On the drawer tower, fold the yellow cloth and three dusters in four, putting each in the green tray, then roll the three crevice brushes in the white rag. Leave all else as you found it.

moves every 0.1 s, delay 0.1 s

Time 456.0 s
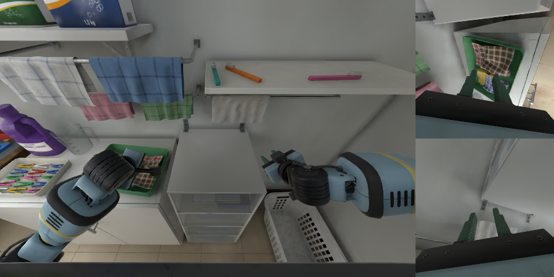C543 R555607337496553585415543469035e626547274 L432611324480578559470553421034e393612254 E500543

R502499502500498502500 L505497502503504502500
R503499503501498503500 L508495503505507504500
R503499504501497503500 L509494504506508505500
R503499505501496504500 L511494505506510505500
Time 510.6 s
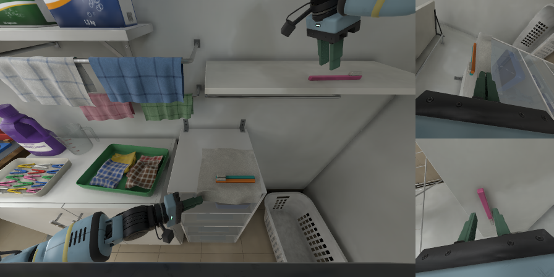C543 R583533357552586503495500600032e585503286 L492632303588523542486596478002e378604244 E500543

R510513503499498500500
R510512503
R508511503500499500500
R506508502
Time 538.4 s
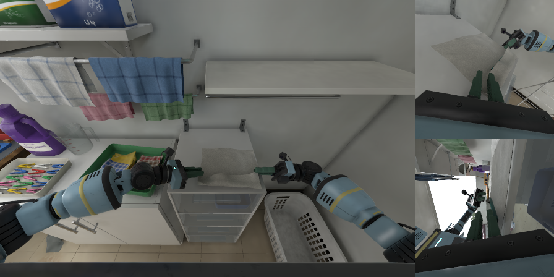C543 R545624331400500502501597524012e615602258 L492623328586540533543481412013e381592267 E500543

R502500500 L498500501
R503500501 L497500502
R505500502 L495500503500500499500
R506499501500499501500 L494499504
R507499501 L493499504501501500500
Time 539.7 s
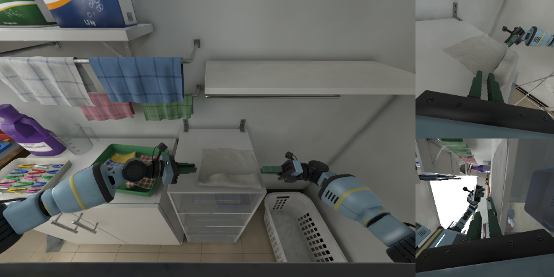C543 R552624331400500502500597524015e616600258 L484621331586541530539486409013e378589265 E500543

R503500499 L496497500501501501500
hold
R501500500
hold
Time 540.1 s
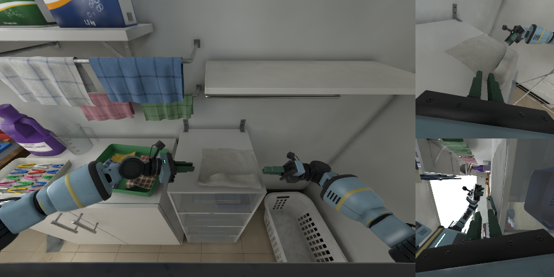C543 R554624331400500502500597524015e617600257 L483620331586542529538487408013e377588265 E500543

hold
R500499500503500500500
R500498499507500500503
R501497499511500500500
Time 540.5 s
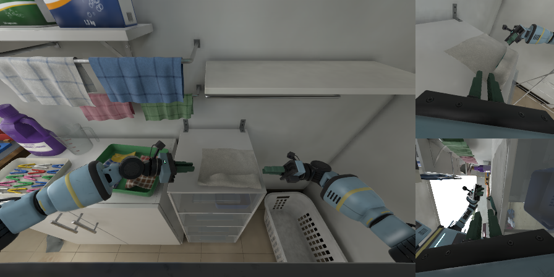C543 R554624331400500502500597526015e617600257 L483620331586542529538487408013e377588265 E500543

R501496499513500500504
R501495499515500499500
R501495499516500499500
R502495499516499500500
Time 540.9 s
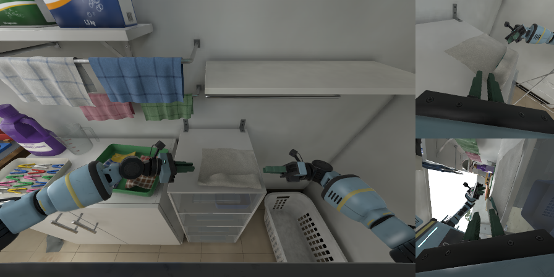C543 R554622331400499502500590543021e617600256 L483620331586542529538487408013e377588265 E500543

R501495499517499500505
R501496499517500500500
R501496498516500500503
R501496498516499500500
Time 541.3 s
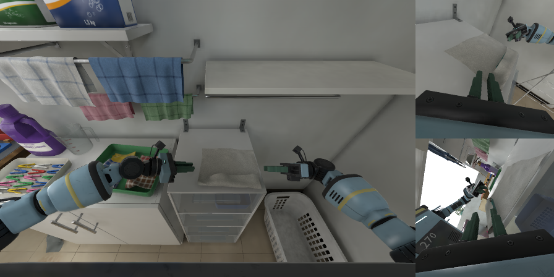C543 R555620330400499501500576564026e617601256 L483620330586542529538487408013e377588265 E500543

R501495499517499500500e501498500
R500496499517500499500
R501496499516500499505
R501497499516499500500
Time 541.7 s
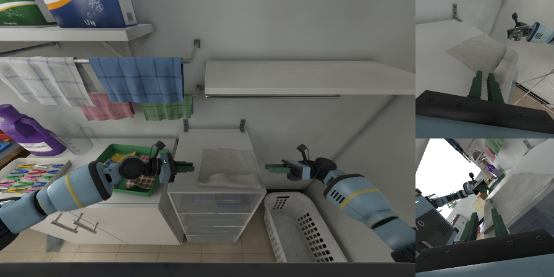C543 R555618330400500500500558581029e617601255 L483620331586542529538487408013e377588265 E500543

R500497499517499500500
R500498499517500500500
R500498498516500500504
R500498498516500500500
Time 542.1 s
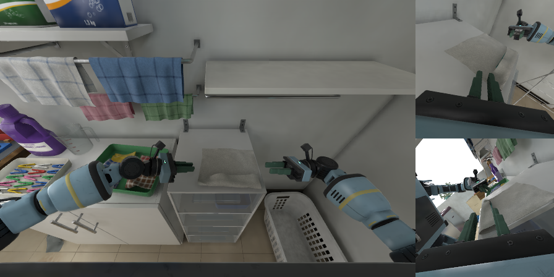C543 R556617329400500499499536593034e616602254 L483620331586542529538487408013e377588265 E500543

R499498498517500500500
R499498498517500500500
R500498498517500500504
R500498499517500500500
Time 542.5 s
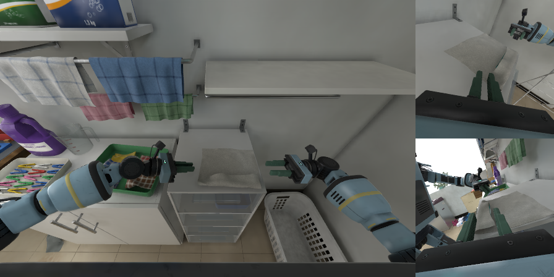C543 R555616328400500499499512599038e616603253 L483620331586542529538487408013e377588265 E500543

R499498499516500500500
R499498498516500500500
R499498498516500500503
R499498498517500500500
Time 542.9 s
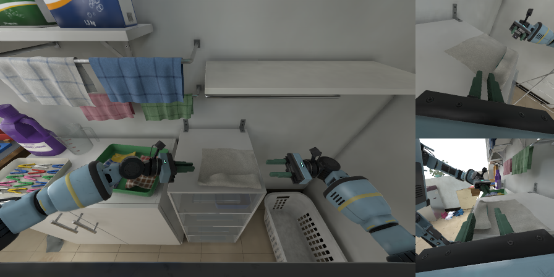C543 R555615328400500499499487599042e615605252 L483620331586542529538487408013e377588265 E500543

R498498498517500500500
R498499498517500500500
R499498498516500500504
R499498498516500500500
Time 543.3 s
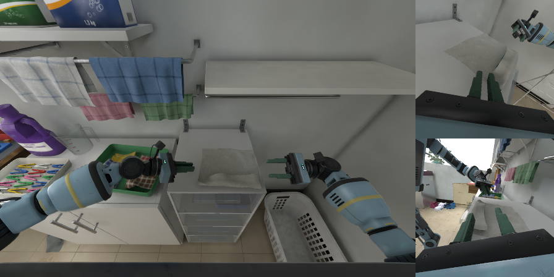C543 R555614327400500499499462593045e614607251 L483620331586542529538487408013e377588265 E500543

R498499498517500500500
R498500498517500500500e500502499
R499499498516500500504
R499498498516500500500
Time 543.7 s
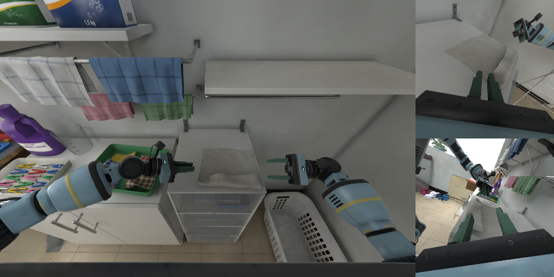C543 R554614326400500499499441580049e613608250 L483620330586542529538487408013e377588265 E500543

R498498498517500500500
R498499499517500500500
R498500499516500500503
R498500498516500500500
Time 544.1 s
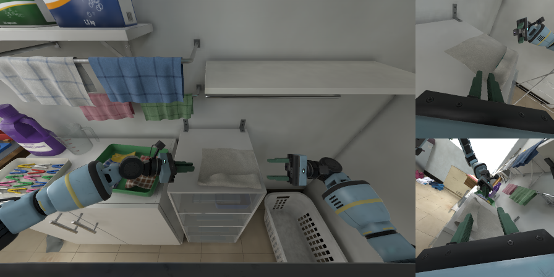C543 R553613325400500499500423563053e612609249 L483620330586542529538487408013e377587265 E500543

R498500498517500500500
R498499499517500500500
R497500499516500500503
R498500499516500500500
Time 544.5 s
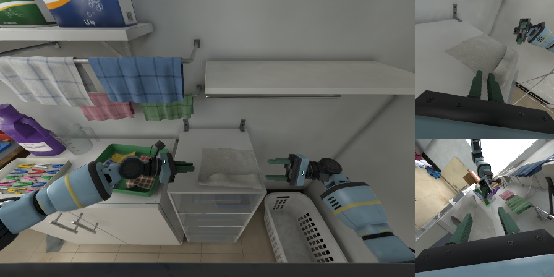C543 R552613325400499499500409542056e610611248 L483620330586542529538487408013e377587265 E500543

R498500498517500500500
R498500498517500500500
R497501499517500500500
R497501499516500500500
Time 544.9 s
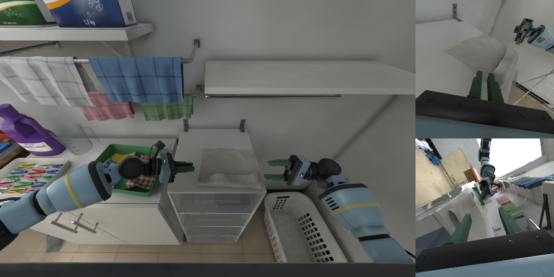C543 R552613324400499499500402518059e608613248 L483620330586542529538487408013e377588265 E500543

R497501499516500500503
R497501499517500500500
R497501499517500499500
R497501499516500499500
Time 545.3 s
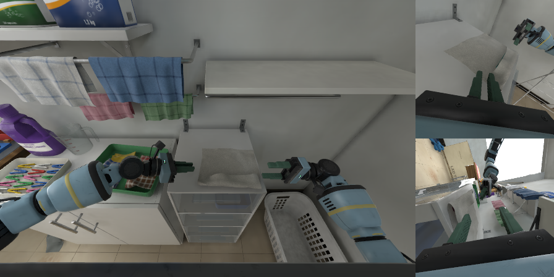C543 R550613323400499499501400493062e606615247 L483620330586542529538487408013e377587265 E500543

R497501499516500500500
R496502499517500500500
R496502499517500500500
R496502499516500500500
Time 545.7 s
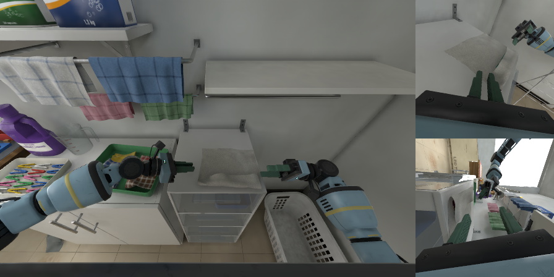C543 R549614323400500499500405469062e603616247 L483620330586542529538487408013e377588265 E500543

R496502499516500500500
R496502499517500500500
R496502499517500500503
R495502499516500500500
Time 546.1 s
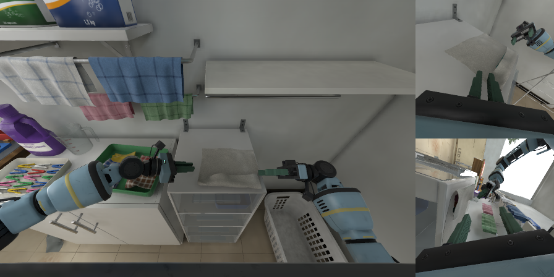C543 R547615323400500499501416446062e601618246 L483620330586542529538487408013e377587265 E500543

R495502499516500500500
R496503499517500500500
R496503499517500500500e497501500
R495503499516500500500
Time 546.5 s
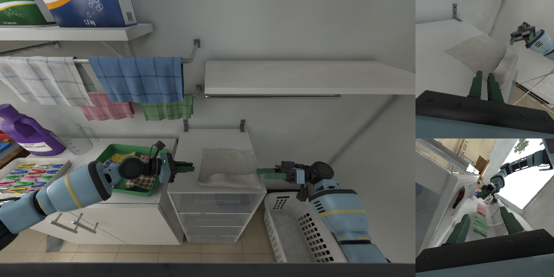C543 R545616322400500499501432427065e598620246 L483620330586542529538487408013e377587265 E500543

R495503500516500500500
R495504499517500500500
R495503500517500500500
R495504499516500500500
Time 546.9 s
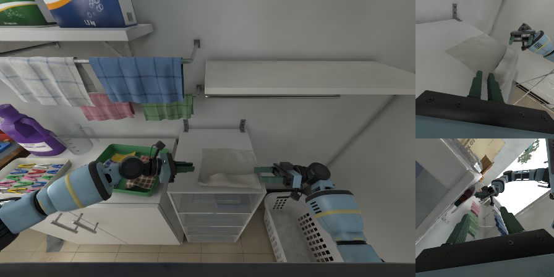C543 R543617322400500499501452412065e596621246 L483620331586542529538487408013e377588265 E500543

R495505500516500500500
R494507500517500499500
R493507500517500500500
R494508499515500500500
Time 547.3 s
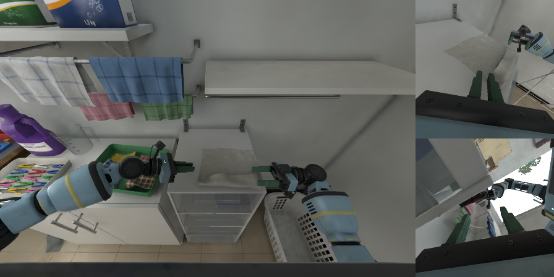C543 R541619322400500499501476403065e593622246 L483620331586542529538487408013e377588265 E500543

R495508500514500500500
R495506500512500500500
R496504500508500500500
R498502500504500500500
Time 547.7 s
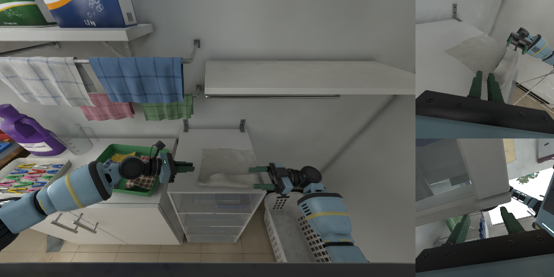C543 R538623322400500498502497400065e590623246 L483620331586542529538487408013e377588265 E500543

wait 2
R500500500
R500501500
R500503500
R500504500
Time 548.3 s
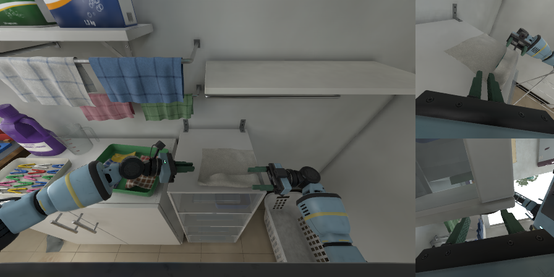C543 R538623322400500499501500400065e589624246 L483620331586542529538487408013e377588265 E500543

R500505500
R500506500
R500506500
R500506500
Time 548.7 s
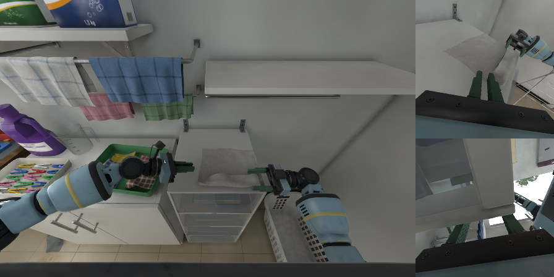C543 R538625322400500498502500400065e589624246 L483620331586542529538487408013e377588265 E500543

R500506500
R500505501
R500503501
R500502500
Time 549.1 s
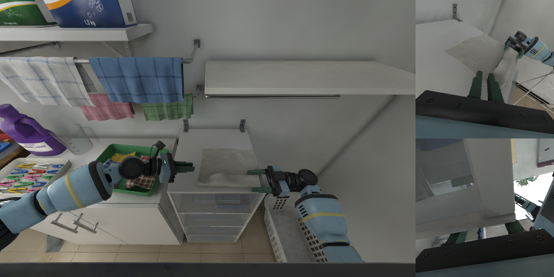C543 R538628322400500499501500400065e589624246 L483620331586542529538487408013e377588265 E500543

hold
hold
R500500500500500499494
R500500501
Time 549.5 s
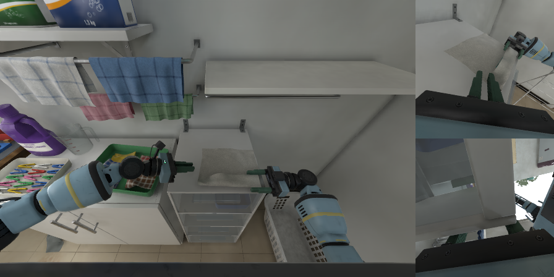C543 R538628322400500498502500400065e588624246 L483620331586542529538487408013e377588265 E500543

R500501502500500500488
hold
R500501501
hold
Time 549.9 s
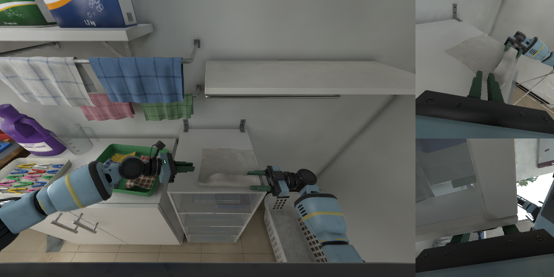C543 R538629322400500498502500400053e588624247 L483620331586542529538487408013e377588265 E500543

R500500500500500500491
R500500500
hold
hold
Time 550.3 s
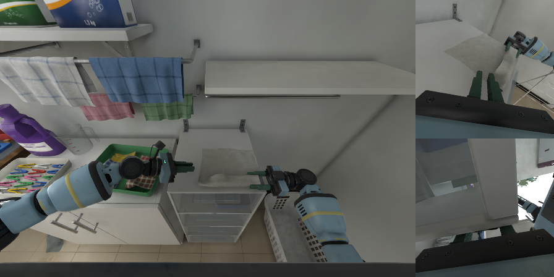C543 R538629322400500498502500400044e588624247 L483620331586542529538487408013e377588265 E500543

R500500500499500500495
hold
hold
hold
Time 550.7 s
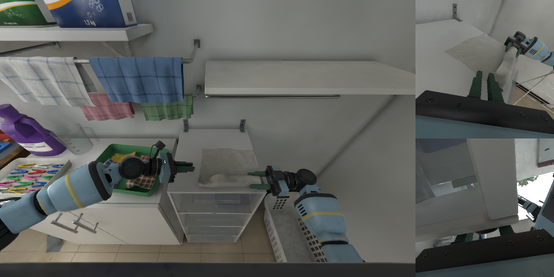C543 R538629322400500499501499400042e588624247 L483620331586542529538487408013e377588265 E500543

R500501500501500500490
R500501500500500500490
R500500500500500500490
hold
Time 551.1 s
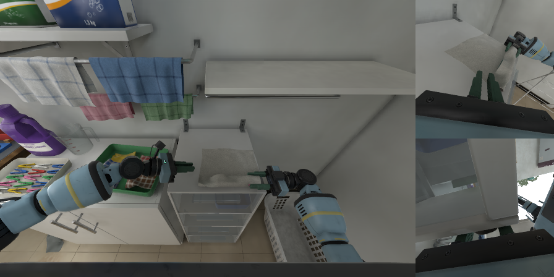C543 R538629322400500499501500400041e588624247 L483620331586542529538487408013e377588265 E500543

hold
hold
hold
hold
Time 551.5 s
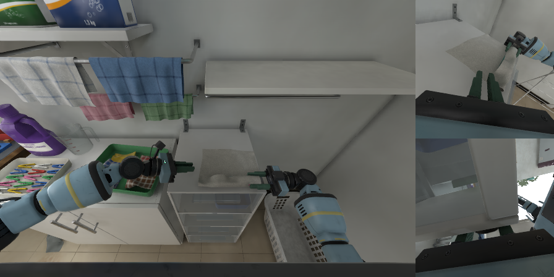C543 R538629322400500499501500400041e588624247 L483620331586542529538487408013e377588265 E500543

hold
hold
hold
hold
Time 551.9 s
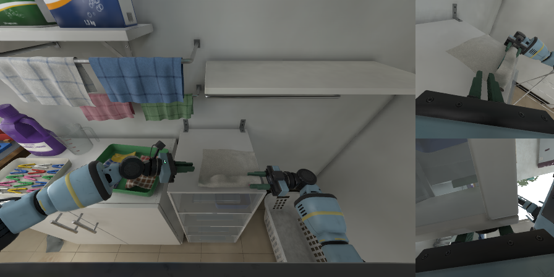C543 R538629322400500499501500400041e588624247 L483620331586542529538487408013e377588265 E500543

hold
hold
hold
hold
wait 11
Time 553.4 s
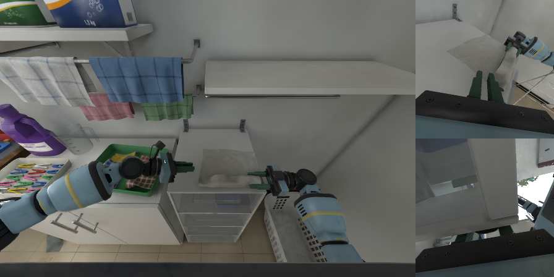C543 R538629322400500499501500400041e588624247 L483620331586542529538487408013e377588265 E500543

hold
hold
hold
hold
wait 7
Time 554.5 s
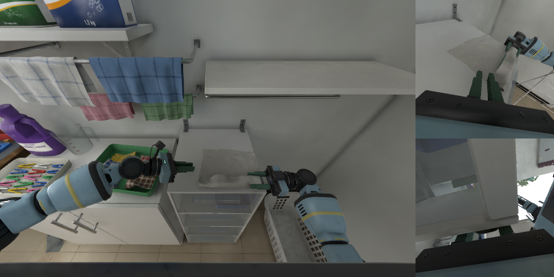C543 R538629322400500499501500400041e588624247 L483620331586542529538487408013e377588265 E500543

hold
hold
hold
hold
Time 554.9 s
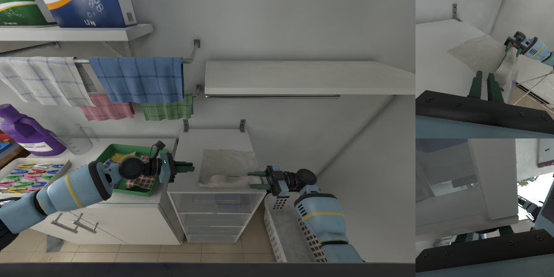C543 R538629322400500499501500400041e588624247 L483620331586542529538487408013e377588265 E500543

hold
hold
hold
hold
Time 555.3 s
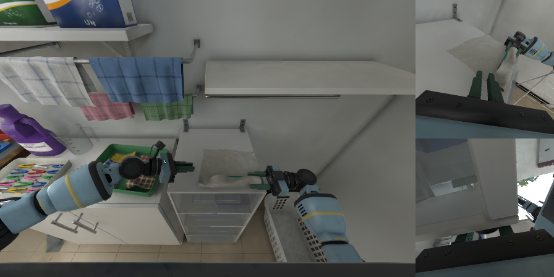C543 R538629322400500499501500400041e588624247 L483620331586542529538487408013e377588265 E500543

hold
hold
hold
hold
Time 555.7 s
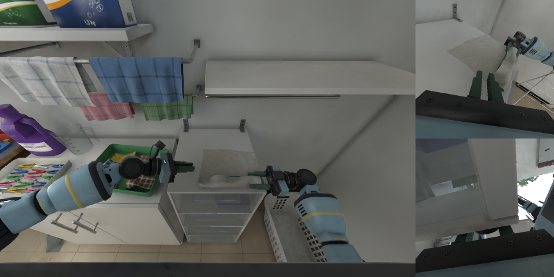C543 R538629322400500499501500400041e588624247 L483620331586542529538487408013e377588265 E500543

hold
hold
hold
hold
hold
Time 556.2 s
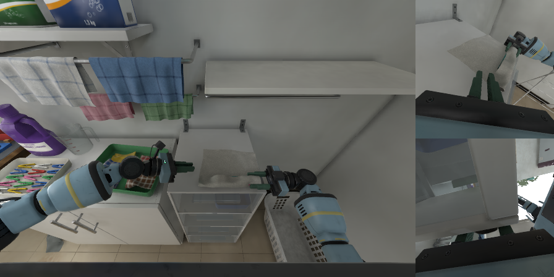C543 R538629322400500499501500400041e588624247 L483620331586542529538487408013e377588265 E500543

hold
hold
hold
hold
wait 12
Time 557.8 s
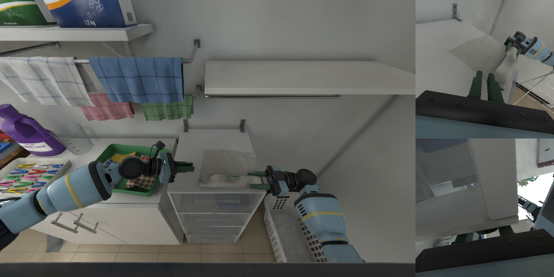C543 R538629322400500499501500400041e588624247 L483620331586542529538487408013e377588265 E500543

hold
hold
hold
hold
hold
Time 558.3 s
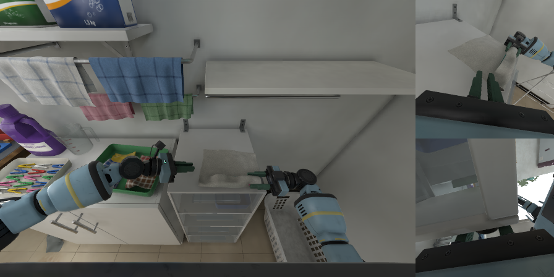C543 R538629322400500499501500400041e588624247 L483620331586542529538487408013e377588265 E500543

hold
hold
hold
hold
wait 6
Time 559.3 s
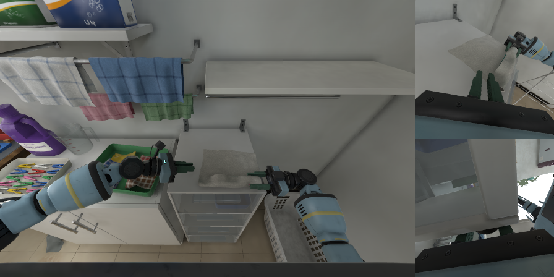C543 R538629322400500499501500400041e588624247 L483620331586542529538487408013e377588265 E500543

hold
hold
hold
hold
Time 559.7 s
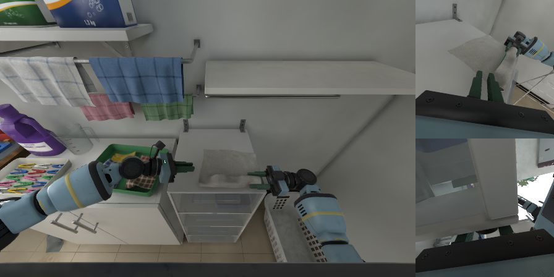C543 R538629322400500499501500400041e588624247 L483620331586542529538487408013e377588265 E500543

hold
hold
hold
hold
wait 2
